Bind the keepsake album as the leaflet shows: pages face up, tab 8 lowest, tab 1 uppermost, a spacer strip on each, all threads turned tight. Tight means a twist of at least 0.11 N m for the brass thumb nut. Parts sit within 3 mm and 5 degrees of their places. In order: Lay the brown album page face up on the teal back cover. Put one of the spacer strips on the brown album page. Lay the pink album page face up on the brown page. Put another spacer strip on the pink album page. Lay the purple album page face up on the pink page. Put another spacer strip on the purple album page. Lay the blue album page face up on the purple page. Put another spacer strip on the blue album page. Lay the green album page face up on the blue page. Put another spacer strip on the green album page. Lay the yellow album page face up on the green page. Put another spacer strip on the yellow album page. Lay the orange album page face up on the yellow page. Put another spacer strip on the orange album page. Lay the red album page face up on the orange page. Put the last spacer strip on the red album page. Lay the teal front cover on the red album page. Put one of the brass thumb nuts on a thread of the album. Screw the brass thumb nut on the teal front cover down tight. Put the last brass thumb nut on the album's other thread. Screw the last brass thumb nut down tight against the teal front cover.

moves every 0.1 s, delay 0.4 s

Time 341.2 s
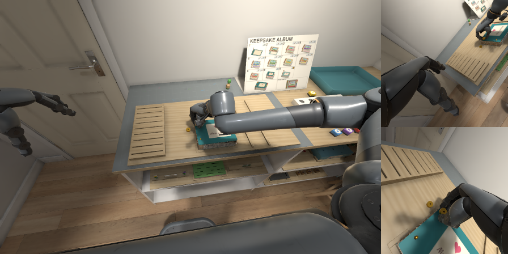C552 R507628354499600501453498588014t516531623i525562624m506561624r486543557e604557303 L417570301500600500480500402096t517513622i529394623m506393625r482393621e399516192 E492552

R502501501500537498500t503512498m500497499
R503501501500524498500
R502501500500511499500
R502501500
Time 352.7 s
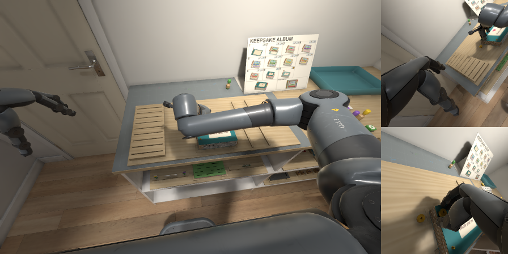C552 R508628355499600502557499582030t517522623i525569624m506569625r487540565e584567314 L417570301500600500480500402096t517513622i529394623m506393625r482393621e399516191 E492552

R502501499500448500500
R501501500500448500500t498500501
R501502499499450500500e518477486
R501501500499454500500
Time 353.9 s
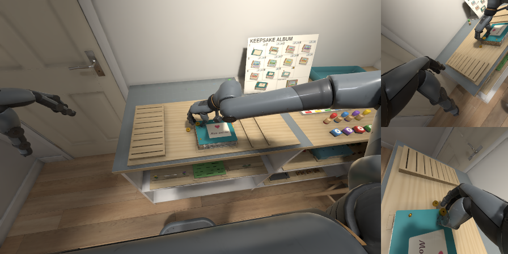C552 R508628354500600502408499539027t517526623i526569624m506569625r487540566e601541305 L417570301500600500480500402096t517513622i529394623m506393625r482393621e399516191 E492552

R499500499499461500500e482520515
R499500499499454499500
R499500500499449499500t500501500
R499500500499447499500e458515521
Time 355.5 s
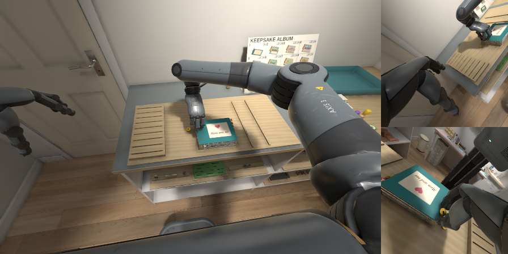C552 R508628354500600502516502401028t517524623i526569624m506569625r487540566e564555322 L417569301500600500480500402096t517513622i529394623m506393625r482393621e399516191 E492552

Rt500504500i500496500m500495500
Rt500503500i500496500m500495500
Rt500503500i500496500m500495500
Rt500503500i500496500m500500499
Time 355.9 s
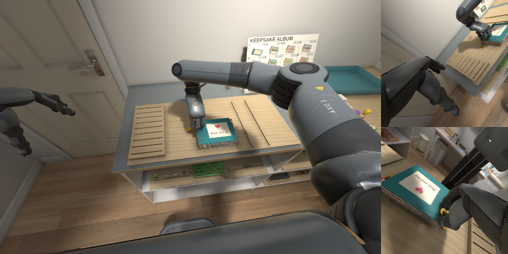C552 R508628354499600502516502401026t517525623i525568624m506567625r487540566e564555322 L417569301500600500480500402096t517513622i529394623m506393625r482393621e399516191 E492552

Rt500499500i500495500m500501499
Rt500502500i500499500m500497499
Rt500506498i500498499m500494499r500500498
Rt500505499i500499499m500495499r500500497
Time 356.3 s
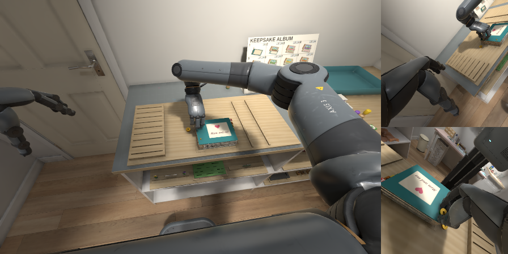C552 R508628354499600502516502401017t517529623i525562625m506562625r487540566e564555322 L417569301500600500480500402096t517513622i529394623m506393625r482393621e399516191 E492552

Rt500505499i500498499
Rt500506499r500500497
Ri500497499r500500497
hold
Rr500500497
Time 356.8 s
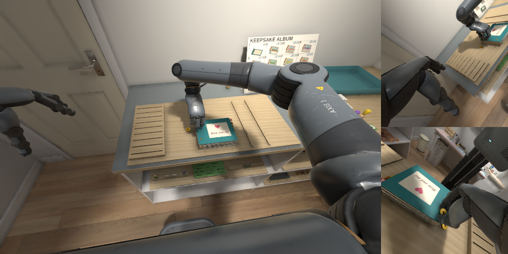C552 R508628354499600502516502401015t517530623i525562625m506561625r487540565e564555322 L417569301500600500480500402096t517513622i529394623m506393625r482393621e399516191 E492552

hold
hold
Rr500501498
R500501500500509500500e505498499
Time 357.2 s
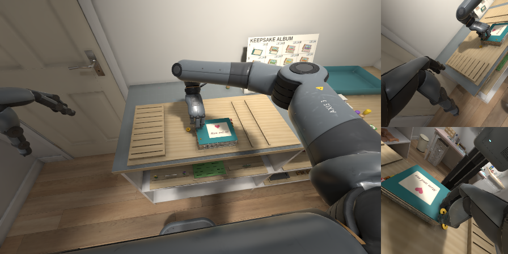C552 R508628354499600502516502401015t517530623i525562624m506561625r487540561e564555322 L417569301500600500480500402096t517513622i529394623m506393625r482393621e399516191 E492552

R500501500500521500500
R500500499500533500500t501506498m500496498r500501499e523497495
R500500499500543501500
R500501500500550501500m500496499r500501499e540493489
R500501500500552501500t501507498i500497499
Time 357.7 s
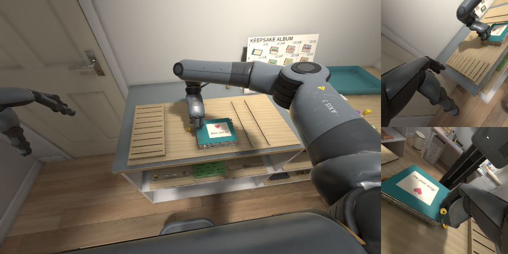C552 R508628354500600502507502400015t517530623i525562624m506561625r487541558e564555322 L417570301500600500480500402096t517513622i529394623m506393625r482393621e399516191 E492552

R500500500500551501500t501508498i500496499m500496499
R500500500500549501500t501509498m500495498r500501500e537486482
R500501500500544502500
R500501500500538501500
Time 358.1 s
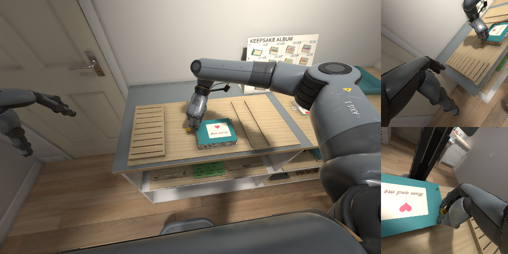C552 R508628354500600502444502417014t517531623i525562624m506561624r487542557e577553319 L417570301500600500480500402096t517513622i529394623m506393625r482393621e399516191 E492552

R500501500501531501500
R500501501501527501500e510483491
R500501501500524500500
R500501501500521500500
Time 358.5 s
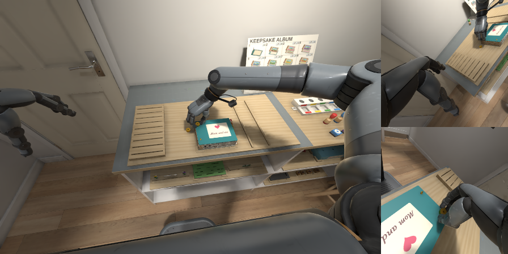C552 R508628354500600501402500478014t517531623i525562624m506561624r486543557e595547310 L417570301500600500480500402096t517513622i529394623m506393625r482393621e399516191 E492552

R501501502500520500500t501507498m500496499
R501501502500520501500t501508498
R501501502500520500500i500495499
R501502501500521500500t501509498
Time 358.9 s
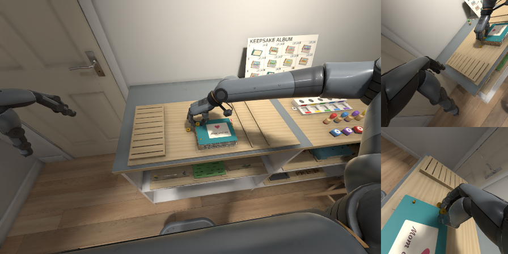C552 R508628354500600502401500511014t517531623i525562624m506561624r486543557e598541307 L417570301500600500480500402096t517513622i529394623m506393625r482393621e399516192 E492552

R501502501500523500500
R501502501501526500500
R501502502501529500500
R501502502501532501500
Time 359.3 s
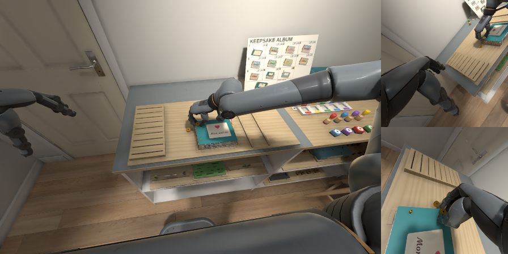C552 R508628354500600501408500539014t517531623i525562625m506560625r486543557e599538306 L417570301500600500480500402096t517513622i529394623m506393625r482393621e399516192 E492552

R501502502500535500500
R501502502500539500500e490518509
R501502502500545500500
R501502502500550500500e473518520
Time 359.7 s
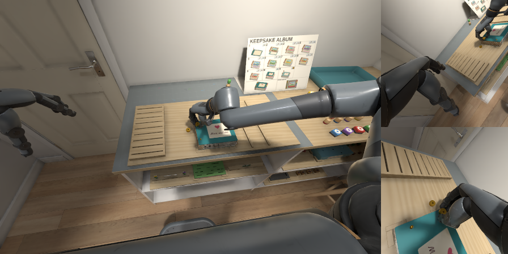C552 R508628354500600502430499572014t517530623i525561625m506560625r486543557e603546303 L417570301500600500480500402096t517513622i529394623m506393625r482393621e399516191 E492552

R502502502500551499500
R502501502501550499500
R502501502500543499500e465516517
R502501501500533499500
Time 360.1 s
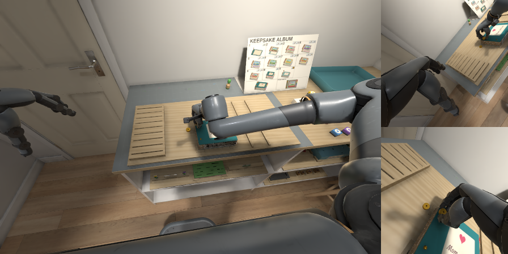C552 R507628354498600501494499600014t517530623i525561625m506560625r486543557e597556309 L417570301500600500480500402096t517513622i529394623m506393625r482393621e399516192 E492552

R502501501500520499500
hold
R502501501499502499500
hold
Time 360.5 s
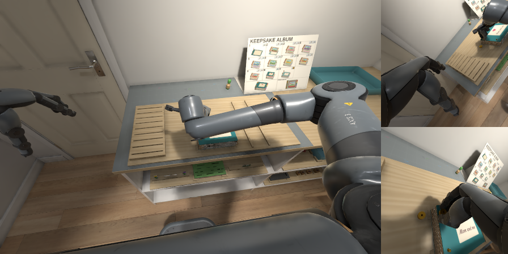C552 R508628355498600502549499587014t517529624i525560624m506560625r486543557e586562314 L417570301500600500480500402096t517513622i529394623m506393625r482393621e399516191 E492552

hold
hold
hold
Re500510498
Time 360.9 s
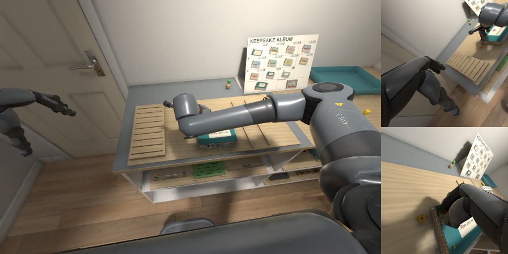C552 R508628355499600502559499580014t516529623i525560624m506560625r486543557e582564316 L417570301500600500480500402096t517513622i529394623m506393625r482393621e399516191 E492552

R501501501e500522495
Re501529492
R501502500e500532490
Re499530490
Re499520493
hold
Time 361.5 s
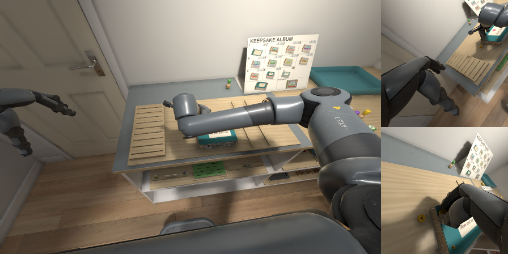C552 R508628355499600502560499580014t516530623i525560624m506560625r486543557e582568315 L417570301500600500480500402096t517513622i529394623m506393625r482393621e399516191 E492552

hold
Rt502509498i500498499m500498499
Rt501504499i500499499m500499499
Rt500499500i500501500m500501500
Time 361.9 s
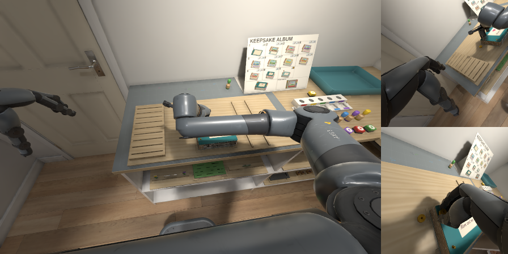C552 R508628355499600502560499580014t516530623i525560624m506560625r486543557e582579311 L417570301500600500480500402096t517513622i529394623m506393625r482393621e399516191 E492552

Rm500501500
Rt500498500i500502500m500502500
R501501500t500498500i500502500m500503500
Rt500495500i500505500m500505500
Rt500494500i501506500m500507500r500498504
Rr500497507
Rt501496500i500504500
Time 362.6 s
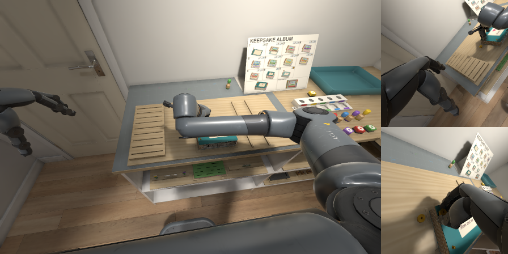C552 R508628355499600502560499580018t516527624i525562624m506562624r486543557e582579311 L417570301500600500480500402096t517513622i529394623m506393625r482393621e399516191 E492552

R500500500500499500500t501501500i500503501m500503501r500499506
R500500500500490500500t500503500i500503501
R500501500500479499500t500503500
R500501500500466499500r500500501
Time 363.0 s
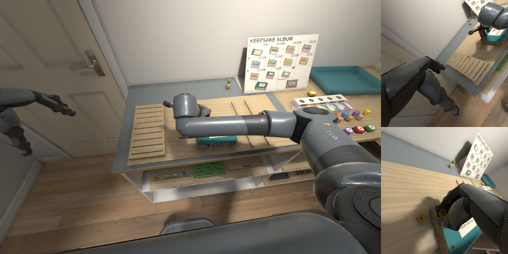C552 R508628355499600502560499580029t516522623i525567624m506568624r487541562e582579311 L417570301500600500480500402096t517513622i529394623m506393625r482393621e399516191 E492552

R500501500499455500500m500501500
R501502500499448500500i500499500e540474481
R501502499499445500500m500499500
R502502499499446500500
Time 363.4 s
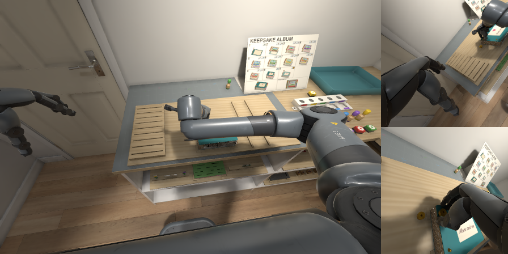C552 R508628355500600502534498594029t517524623i526570625m506570625r487540566e589576309 L417570301500600500480500402096t517513622i529394623m506393625r482393621e399516191 E492552

R502502499500448500500e522471486
R501502499499451501500t498499501
R501501500499454501500t498498501e500465504
R501501501500460501500t498497501
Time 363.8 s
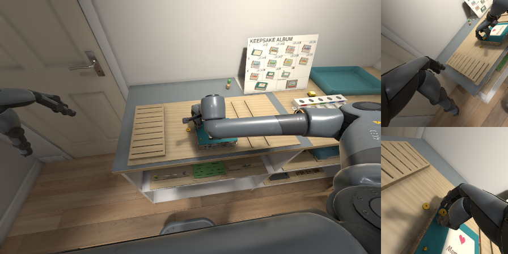C552 R507628355500600501457499590028t518525623i526571625m506569625r487540566e603565302 L417570301500600500480500402096t517513622i529394623m506393625r482393621e399516191 E492552

R502501503500465500500t498496501
R502501502500466500500
R501501500500466500500t498496500
R500501500499464500500t498497500
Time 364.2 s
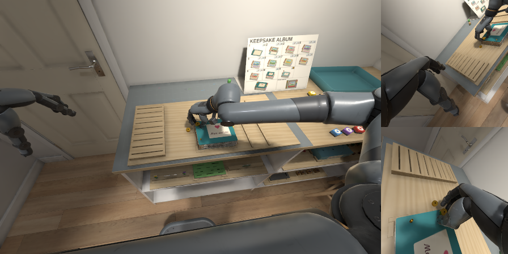C552 R508628354500600502413499549026t518526624i526569625m506569625r487540566e606554301 L417570301500600500480500402096t517513622i529394623m506393625r482393621e399516192 E492552

R499501500499461500500
R499500500499455500500t498498500
R499500500499449500500e463515523
R499500500499446500500t499499500
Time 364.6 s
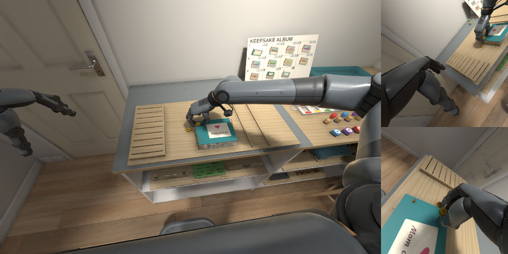C552 R508628354500600503400500501028t517524624i526569625m506569625r487540566e601549305 L417570301500600500480500402096t517513622i529394623m506393625r482393621e399516191 E492552

R499499500500445499500t500501500
R500499500500445498500t501501500e451502519
R503500500499447498500t502502500i499494499e453495515
R509501499499455498500i499492499 L503499500
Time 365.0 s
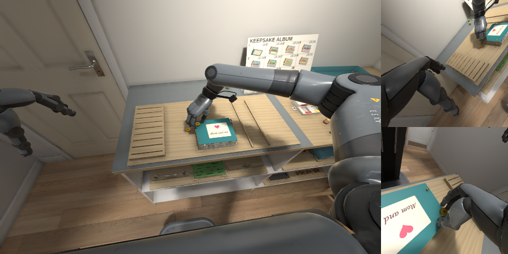C552 R508628354499600502422501437030t515523624i526570625m506569625r487540566e590556312 L417570301500600500480500402096t517513622i529394623m506393625r482393621e399516191 E492552

R514502500500464497500i499491498 L506499500
R517502503501477497500i499492498 L508498501
R518503505i499492498 L508498503
hold
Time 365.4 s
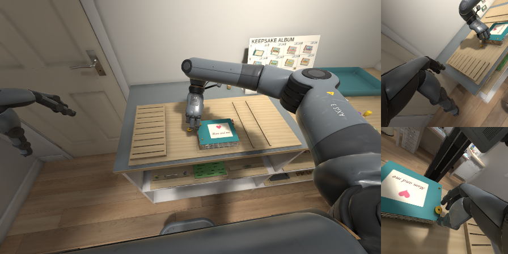C552 R507628354497600501489501401031t516524624i526574626m506569625r487540566e572558320 L418570301500600500480500402096t517513622i529394623m506393625r482393621e401516191 E492552

hold
L504499502
R513503506501498498500
R512503505 L504499500
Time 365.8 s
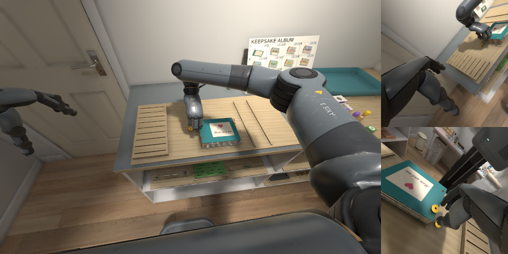C552 R507627353498600501514501401028t517524624i526569624m506569625r487540566e566558322 L418570302500600500480500402096t517513622i529394623m506393625r482393621e400516193 E492552

hold
R510502505 L503499501
R509502505
R508502505 L502500501
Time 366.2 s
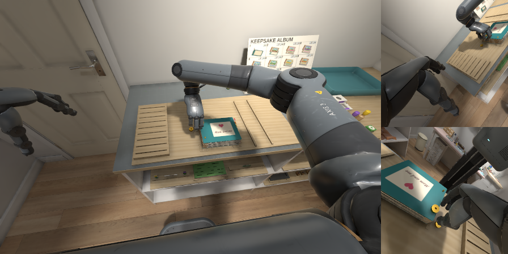C552 R507628354498600501515501401028t517524624i526569624m506569625r487540566e565558322 L418570302500600500480500402096t517513622i529394623m506393625r482393621e400516192 E492552

R507502504
R506502504
R504501503
R502501502
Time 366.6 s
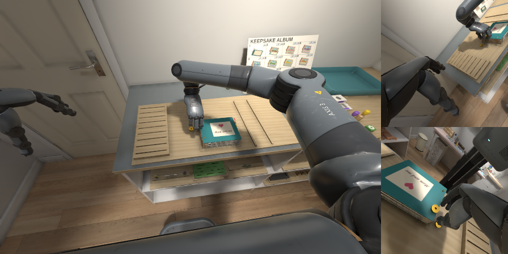C552 R507628354498600501515501401028t517524624i525569624m506569625r487540566e565558322 L418570302500600500480500402096t517513622i529394623m506393625r482393621e400516192 E492552

R500500501
R498500501i500497500
R495499500
R495495499i500501501
